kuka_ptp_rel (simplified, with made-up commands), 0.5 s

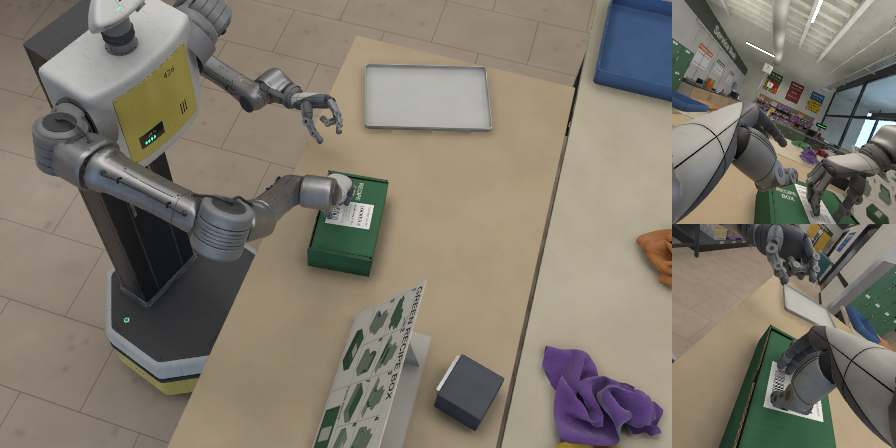R joints 92 15 -110 101 74 -17 12, 457 197 103, 0 0 -100, -20 98 0, 35, tips 14 25 134, 25 77 136, 6 76 135, -12 77 131. L joints -48 18 -5 138 20 4 53, 353 323 196, 78 -56 -27, -62 -65 -45, 23, tips 14 -23 135, 17 -78 136, 7 -48 80, -11 -43 71. Torso joints 804. Base. Camera 1105 -711 1713, -32 45 -83, 81 58 1

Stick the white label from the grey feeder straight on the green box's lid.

R: PTP_REL {A1 4.13, A2 3.39, A3 0.70, A4 3.60, A5 6.23, A6 0.16, A7 -3.51}
R: GRIP(34.6)
L: PTP_REL {A1 0.03, A2 -0.01, A3 0.21, A4 0.34, A5 0.04, A6 -0.42, A7 0.15}
L: GRIP(22.8)
SET_torso({t1 -2.6})
